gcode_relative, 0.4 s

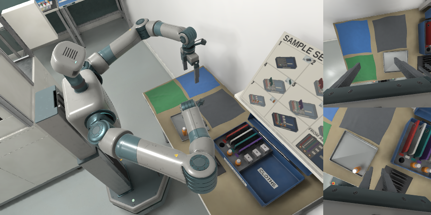R 504 -261 125, 17 5 -98, 29 -96 0, 32. L 630 29 269, 0 0 -100, 0 -100 0, 128. Base. Camera 239 -775 1078, 13 63 -77, 90 -40 -18

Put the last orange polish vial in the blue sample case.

T1 G91 G1 X-35.1 Y61.4 Z-2.5
